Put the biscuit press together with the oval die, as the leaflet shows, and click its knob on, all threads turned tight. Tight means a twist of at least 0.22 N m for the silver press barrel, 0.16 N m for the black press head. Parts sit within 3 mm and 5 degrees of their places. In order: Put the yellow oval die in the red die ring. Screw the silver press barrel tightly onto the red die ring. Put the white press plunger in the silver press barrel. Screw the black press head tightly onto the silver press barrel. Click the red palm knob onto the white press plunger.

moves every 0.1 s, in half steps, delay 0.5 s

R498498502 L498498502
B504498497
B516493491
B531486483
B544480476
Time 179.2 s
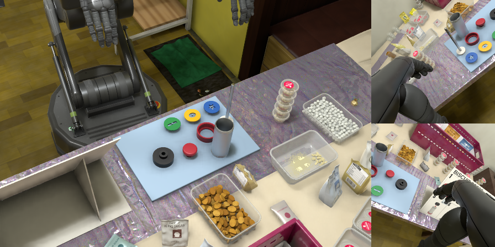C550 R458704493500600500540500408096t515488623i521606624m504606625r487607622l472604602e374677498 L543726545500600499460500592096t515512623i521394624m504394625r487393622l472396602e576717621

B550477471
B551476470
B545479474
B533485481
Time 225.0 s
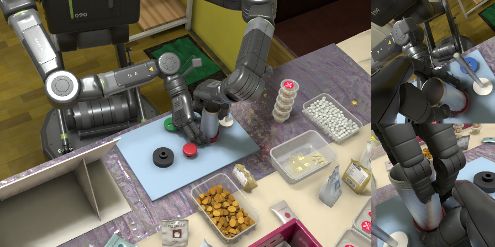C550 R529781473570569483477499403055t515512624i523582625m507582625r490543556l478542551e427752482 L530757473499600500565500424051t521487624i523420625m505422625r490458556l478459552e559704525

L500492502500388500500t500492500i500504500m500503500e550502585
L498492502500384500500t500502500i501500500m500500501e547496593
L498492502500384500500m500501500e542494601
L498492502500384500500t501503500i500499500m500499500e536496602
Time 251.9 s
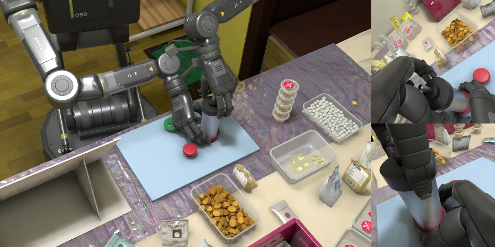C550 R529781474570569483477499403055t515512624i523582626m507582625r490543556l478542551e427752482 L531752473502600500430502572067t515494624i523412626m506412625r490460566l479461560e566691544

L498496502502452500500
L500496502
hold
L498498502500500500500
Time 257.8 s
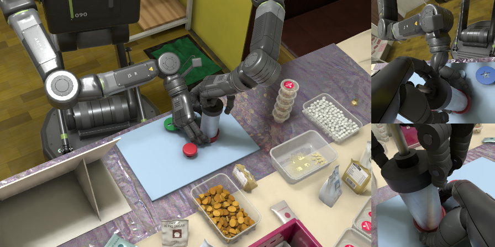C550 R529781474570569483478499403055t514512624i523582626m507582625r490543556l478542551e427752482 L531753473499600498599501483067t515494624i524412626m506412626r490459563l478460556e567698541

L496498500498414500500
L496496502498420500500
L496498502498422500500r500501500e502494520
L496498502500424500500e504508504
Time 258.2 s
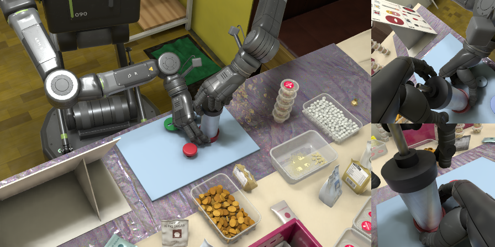C550 R529781474570569483477499403055t515512624i523582626m507582625r490543556l478542551e427752482 L531753473501600499576501565067t515494624i524412626m506412626r490459566l479461559e572697559

L498498500500422500500e503516488
L500498500500416498500e501522468
L498496498498408498500
L498498500498398500500
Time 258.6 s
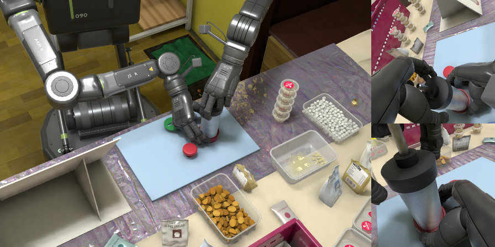C550 R529781474570569483478499403055t514512624i523582626m507582625r490543556l478542551e427752481 L531753473502600498530501595067t515494624i524412626m506412626r490460566l478461560e572694566

L496496500500390500500
L498498500500384498500
L498498500502384498500e445460390
L498498500502384498500
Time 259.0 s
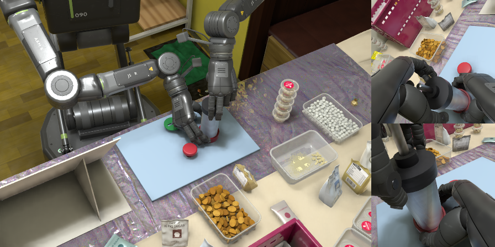C550 R529781474570569483477499403055t514512624i523582626m507582625r490543556l478542551e427752482 L531753473502600500479501598067t515494624i524412626m506412626r490460566l478461560e572697561

L498496502502386498500e437464411
Rt502534492m500483497 L498496502502386498500e430458421
L498496502502394498500e436462437
L498494502502432498500
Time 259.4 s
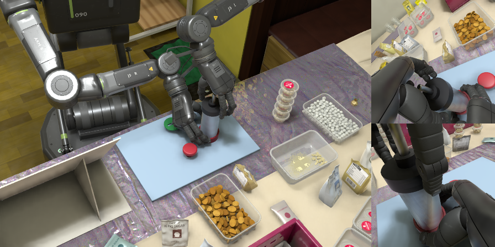C550 R529781474570569483478499403055t514512624i523582626m507582625r490543556l478542551e427752482 L531753473501600500417501555067t515494624i524412626m506412626r490460566l478461560e565690541

L498498502
hold
hold
Li500498500m500501500
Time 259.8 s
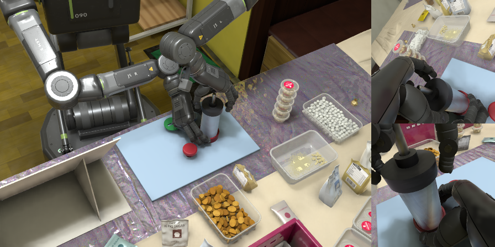C550 R529781474570569483477499403055t515512624i524582626m507582625r490543556l478542551e427752482 L531753473501600502402501481067t515494624i524412626m506412626r490460566l478461560e552683525

Lt500494500i500503500m500506500
L498498502500502500500t500489500i500509500m500511500
Lm500505500
Lt500502500i500504500m500505500
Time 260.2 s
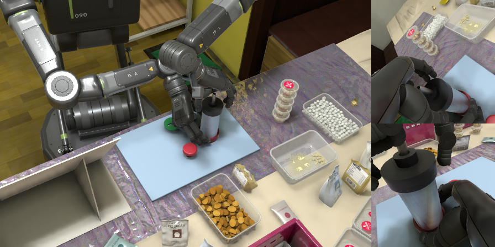C550 R529782474570569483477499403055t515512624i524582626m508582625r490543556l478542551e427752482 L531753473501600503405502469067t515494624i524412626m506412626r490460566l478461560e551683524

Rt502533493 Lt500500499m500501499
L500498500500506500500t501486499i499506499m500508498r500499498l500500499
L498498500500542500500t502470495i498514497m500513496r500500497l501500497
L498498500500584500500t503461491i498518496m500518495e532492545
L500498502500608500500r500500497l501499497
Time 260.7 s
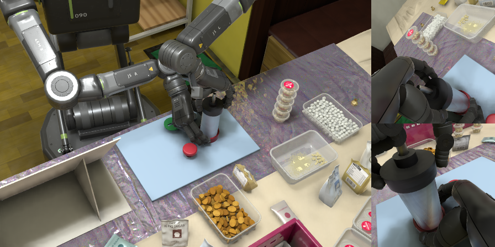C550 R529782474570569483477499403055t515512624i524582626m508582625r490543556l478542551e427752482 L531753473501600503405502470057t515491625i524419626m506419626r490460566l478461560e551683524

L500498502500610500500t503462490i499519497m500519495r500500497l501499497e554506580
L498498502500612500500t502463491m500518495
L498498502498612500500t501467492i499516497m500516496r500500497l500500498e558530600
L498500502498614502500t501472495i498514498m500514497l500500498
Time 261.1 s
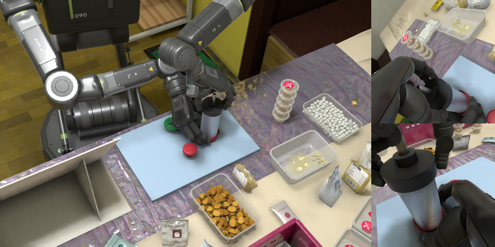C550 R529782474570569483477499403055t515512624i524581626m508582625r490543556l478542551e427752482 L531753473501600503400501498052t515488624i523421625m506421625r490460564l479461557e554682528

L500500502500610502500t500477497i498511499m500512498r500499497l500500498
L500500502500604502500t500481497i499509499m500510498l500499498e532546586
Rt501534492 L498500502500594502500t499484498i499508499m500509498r500499498
L498500502500588502500t499485498
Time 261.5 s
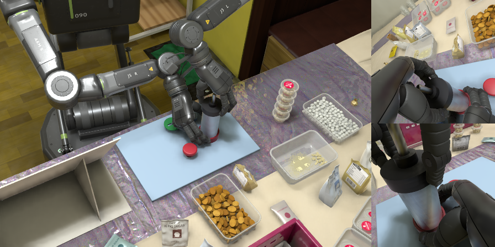C550 R529782474570569483477499403055t515512624i524581626m508582625r490543556l478542551e427752482 L531753473503600501434501576052t516488624i524421625m506421625r490460560l479460554e565685545

L500500502500584502500t499481497i499511499m500511498r499499499l500499499
L500500502500580502500t500473495i499514498m500514497
L500500502500582502500t501470494i499516498m500516496r500499499e507532495
L500500502502584502500r500499499
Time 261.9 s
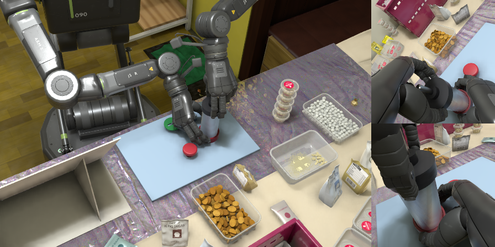C550 R529782474570569483477499403055t515512624i524581626m508582625r490543556l478542551e427752482 L531753473503600499492501600053t516488624i524420625m506421625r490459558l479460552e572693562

L500500502502588502500t501471494
L498500502502594502500t501472495i498515498r500499499
L498500500502604502500t500474495m500515497
L498500500502610502500t500475496i498514498m500514497e479502411
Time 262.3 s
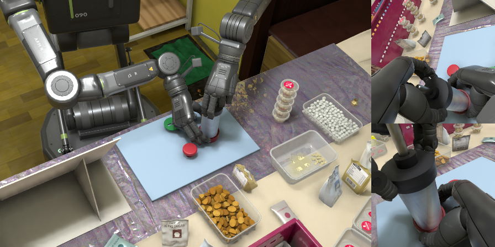C550 R529782474570569483477499403055t515512624i524581626m508582625r490543556l478542551e427752482 L531753473502600497547501588052t515488624i524420625m506421625r490458557l478459551e573699566

L498500502502612500500t500476496i499513498m500513497
L498500502502614500500t500477496
L498502500504614500500t500478496i499512498e454502399
L498500500504612500500
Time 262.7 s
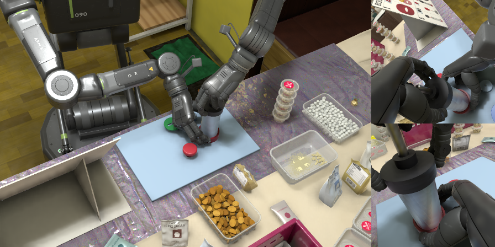C550 R529782474570569483477499403055t515512624i524581626m508582625r490543556l478542551e427752482 L531753473500600497591501541052t515488624i524420625m506421625r490457556l478459551e572702556

L498500500502606498500e448492416
L498500502502570498500t498474495i499514498m500514497
L500500502502530498500t497472495i499515498
Lt494471494i499516498
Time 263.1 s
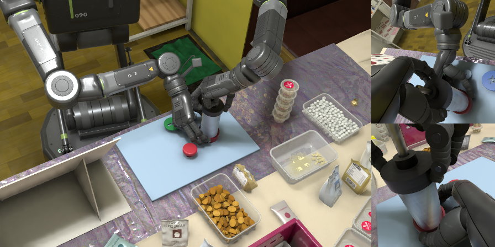C550 R529782474570569483477499403055t515512624i524581626m508582625r490543556l478542551e427752482 L531753473497600498590501456052t516488624i524420625m506421625r490457556l478459551e566703537

Lt493472494
Li500515498
Lt496486498i500508499m501507499
L498500502502504500500t501500500i500501500m500501500
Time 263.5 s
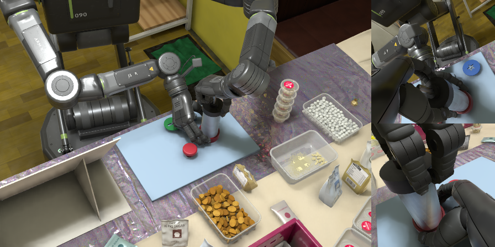C550 R529782474570569482477499403055t517512624i524581626m508581625r490543556l478542551e428752482 L531753473497600499566501425052t520488624i523420625m505422625r490457556l478459551e559701526

Lt500501500i500499500m500499500
Rt498534492i499484498 Lt499501500i500498500m500498500
Lt499501500i500498500m500498500
Lt499502500i500498500m500498500
L498498502t498505500i500494500m501492500r500501504l500500502
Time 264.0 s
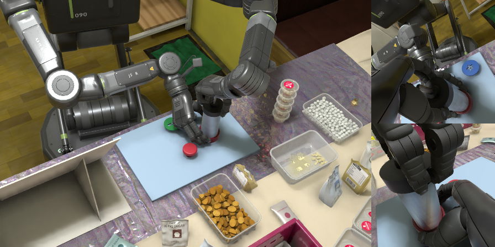C550 R529782474570569482476499403055t517512624i524581626m508581625r490543556l478542551e428752482 L531753473497600499566501425053t520489624i523419625m505422625r490457556l478459551e559702526

Lt497504500i501495500m502492500l500501503
Rt500533493i498485498m498484497 Lt496503500i501497500r500502507l501502506
Rt500525496i498489499m499488498 L498498502500494500500t497502500m501498500
R498500500t500508500i499496500m500496500 L498496502500466498500r500500504l500500503
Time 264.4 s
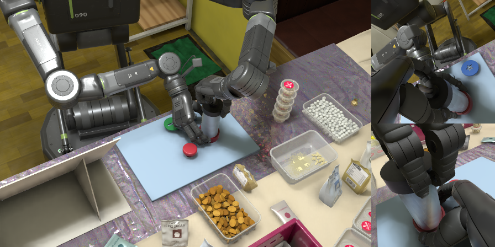C550 R529782474570569483477499403055t516512624i524581626m508581625r490543556l478542551e427752482 L531754473497600500565502424058t520490624i523416625m504418625r490457556l478459551e559702526

Rt500499500i501500500m501500500 L498494502500434498500r500500502l500500502
R498498502t500499500i501501500m500501500 L498492502498414500500r500500502l500500502e538498560
R498498502t500499500i500502500m500502500 L498488502498416500500
Rt500499500i500503500m500503500 L498462502500438500500r500500502
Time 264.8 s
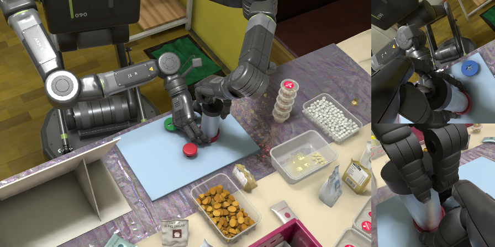C550 R529781474570569483477499403055t515512624i524581626m508581625r490543556l478542551e427752482 L531754473497600500566502425068t516494624i524412625m506411625r490459562l479460556e559702526

R494494501t500494499i499506500m500506500r500499501l500499501 L498438498500464500500r500501501l500500501
R480480504t500491500i500510500m499513500r500499502l500500503 L508436479500474500500
R463464506i499508500m498511500r500498506l500499504 L522460460500474500500
R453452511500500496500t500496500i500504500m498505500r500499504l501497504 L536500439500474500500e483498468
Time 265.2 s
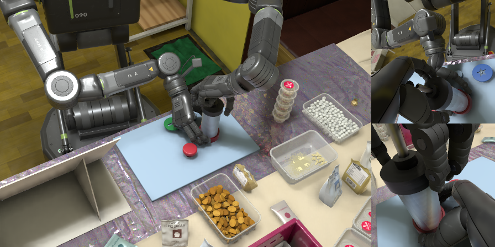C550 R529782474570570483477500403059t515509624i525583626m508583625r490543556l478542551e427752482 L531753473499600499594501467069t516495624i524412625m506411625r490459565l478460559e566702537

R446448515499500492500m499499500r500499506l501498505 L545536428500474500500e477508449
R436458516497500488500t500501500r500499505l501499503 L548556420500474498500
R430472517496500483500 L542560424500474498500
R428474517496500481500r500500502l500500502e440514482 L512562437500470498500
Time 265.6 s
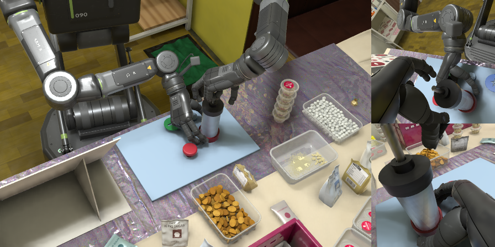C550 R526778474570570483477500403077t515501624i524592626m508594625r490542558l478541554e425752480 L533742469499600499599501490069t516495624i524412625m506411625r490460566l478461560e566699539

R434468518496500481500r500500501e445506484 L478564458500468498500
R450460513495500485500e461498486 L439554490500468498500
R467460511497500490500e479496492 L412542517498472498500
R483472504499500494500e491494493 L396534534498474498500
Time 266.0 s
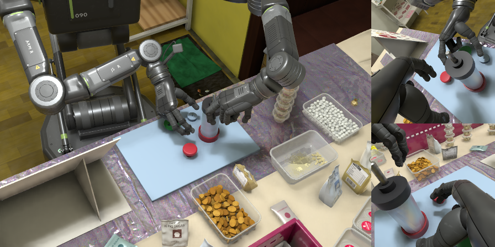C550 R514770477575564482477500403078t515501624i524593626m506593625r490540565l479539558e415753475 L543752454499600499600501508069t516495624i524412625m506411625r490460566l478461560e561702528

L398530536500476500500
R498498500 L421532530500480500500
L450532519500484500500
L475522512
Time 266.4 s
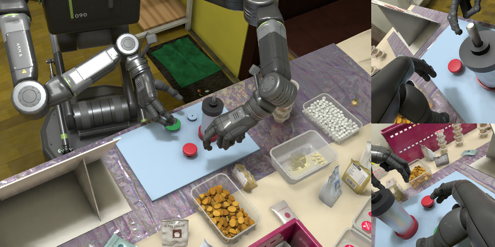C550 R504763480581555481477500403077t515501624i524593626m506593625r490540566l478539560e407753473 L534763450500600500596500529069t516495624i524412625m506411625r490460566l478461560e562705529

hold
hold
hold
L498512500t499495500i500505500m500505500e498502498
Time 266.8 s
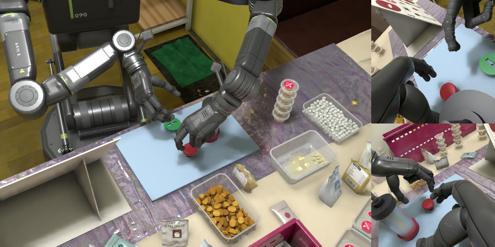C550 R503762480582554481477500403077t515501624i524593626m506593625r490540566l478539560e406753472 L518770455500600500590499543069t516495624i524412625m506411625r490460566l478461560e564705534

L498526500e497508494
L498534502t500495500i500505500m500505500e497512492
L498528502t500495500i500504500m500505500
L498520500t500499500i500501500m500501500
L498514500t501490499i500505500m500505499r500499499l501500499
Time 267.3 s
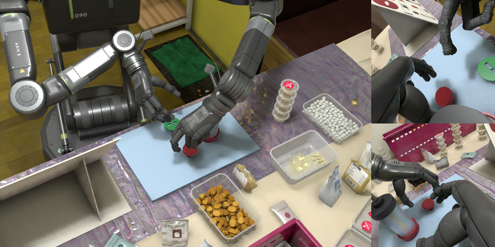C550 R503761480582554481477500403077t515501624i524593626m506593625r490540566l478539560e406753472 L517772455500600500590500544068t515495624i524413625m506412625r490460566l478461560e565705534

Lt500499500i500501500m500502500r500499500l501500500
Lt500492500i500505500m500505500r500500499l500500499
Lt500502500i500499500m500499500r500500501l500500501
Lt500502500m500499500
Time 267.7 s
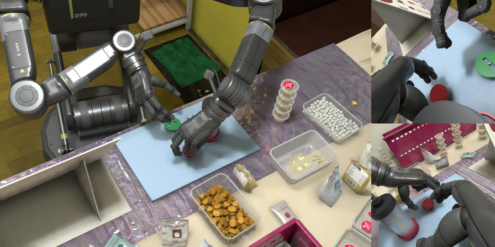C550 R503762479582554481477500403077t515501624i524593626m506593625r490540566l478539560e406753472 L517778456500600500590500544056t515489624i524418625m506418625r490460566l478461560e564707533

L498498502
Lt500494500i500507500m500507500
Li500508500m500508500
Lt500490499i500504499m500504499r500500499l500500499
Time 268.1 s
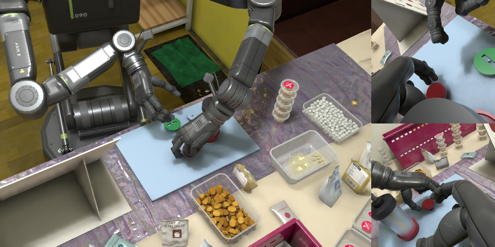C550 R503762480582554481477500403077t515501624i524593626m506593625r490540566l478539560e406753472 L517779455500600500590500544047t515484624i524422625m506421625r490460565l479460559e564708533

Lt499500500i500501500m500501500r499500500
Lt500501500
Lt501488498i499509499m500508499r500500499l500500499
Lt502473493i498515497m499514496r500500497l500500497
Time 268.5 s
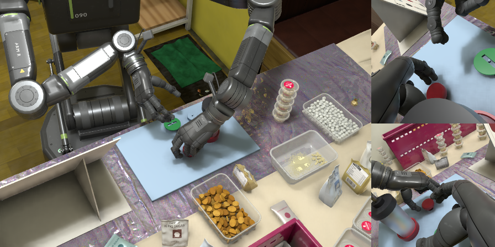C550 R503762480582554481477500403077t515501624i524593626m506593625r490540566l478539560e406753472 L517779455500600500590500544045t515483624i524423625m506423625r490460566l479460560e564708533

Lt503465488i498518495m499517494
Lr500500497l501499497
Lt503465488i498519495m500518494r500500497l501499498
L498488500l501499498
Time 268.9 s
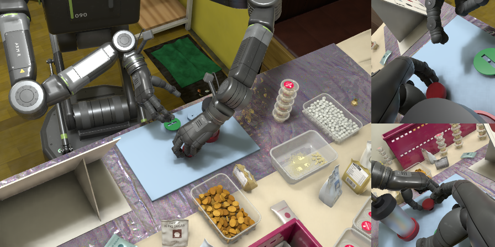C550 R503762480582554481477500403077t515501624i524593626m506593625r490540566l478539560e406753472 L517779455500600500590500544040t515480624i524426625m506426625r490460566l479460559e564708533

L500474500t503467488m500517494r500500497l500500498
L513452493t503469490i499516496m500515495l500500498
L536432481t502473492i499514497m500513496r500499497l500500498
L558418468t502476493i499512497m500512496r500499497l500499498e494476497
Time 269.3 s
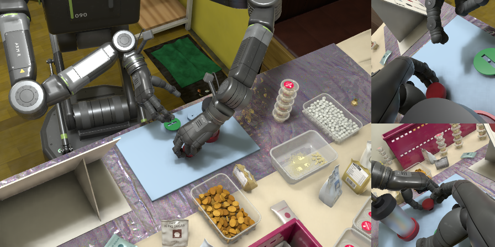C550 R503762480582554481477500403077t515501624i524593626m506593625r490540566l478539560e406753472 L517779455500600500590500544034t515477624i523428625m506428625r490460563l479460556e564708533

L570416463t501478494i498511498m500511497l500499498e488476483
L574416459t501480495i498510498m500510497r500499498e482478476
L576416459t501481495m500509497e477482470
L578418468t501482496r500498499e475482467
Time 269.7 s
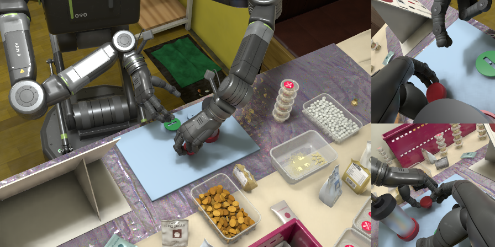C550 R503762480582554481477500403077t515501624i524593626m506593625r490540566l478539560e406753472 L519773454500600500590500544034t515478624i524429625m506429625r490460559l479459553e564706533

L580424482t501481495e477482474
L565440515t501478494i499512497m499511496e497484506
L536456558t502476493e529484553
L499462588t502474493i498513497m500512496e547484589
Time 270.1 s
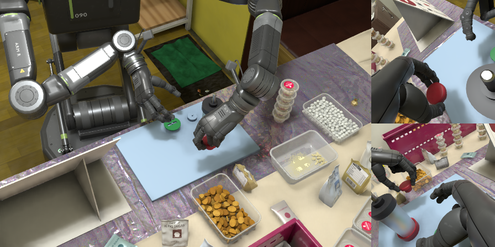C550 R503762480582554481477500403077t515501624i524593626m506593625r490540566l478539560e406753472 L533757447500600500590500544035t515478624i524428626m507428625r490459556l478458551e561701530

L458458594t502473492m500513496e543480593
L431452586i498513497e532482582
L422450581e521484570
L431462571t502474493e516490560
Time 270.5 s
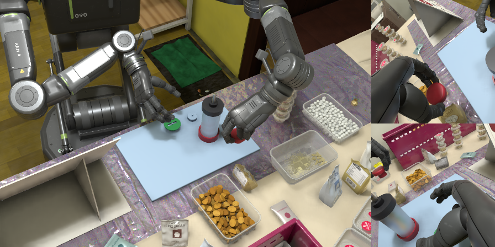C550 R503762479582554481477500403077t515501624i524593626m506593625r490540566l478539560e406753472 L548743445500600500590500544035t515478624i524429625m506429625r490457556l478458551e562697531

L448484555m500512496
L469500533
Lt502476493i499512497m500511496
Lt502477493
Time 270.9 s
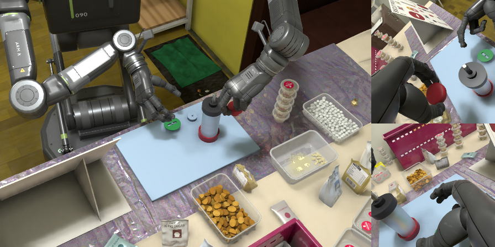C550 R503761480582554481477500403077t515501624i524593626m506593625r490540566l478539560e406752472 L540735464501600500590500544034t515478624i524429625m506429625r490457556l478458551e569694549

Lt502478494i499511497m500511497
hold
L498498502
L498504502
